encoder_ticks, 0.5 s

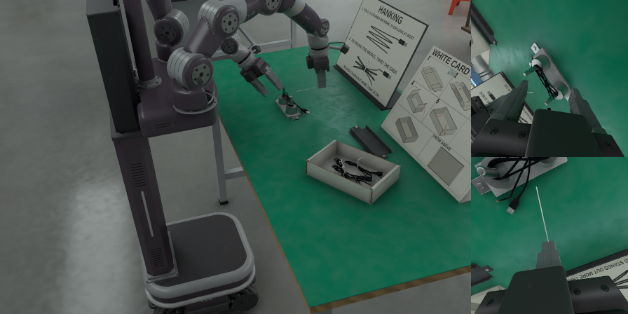R joints -23 45 25 60 0 42 -144, 555 19 84, 14 6 -99, 22 97 9, 0. L joints -24 -16 76 107 1 -27 -118, 374 49 84, 57 -25 -78, -44 70 -55, 73. Torso joints 693. Base. Camera -84 -1405 838, 17 81 -56, 97 -25 -7
1787,2558,2329,2734,2047,2522,409,0,1772,1872,2917,3269,2058,1741,704,73,693,0,0,2048

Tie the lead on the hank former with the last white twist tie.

1751,2651,2316,2672,2049,2511,216,0,1770,1916,3043,3204,2050,1511,487,76,693,0,0,2048
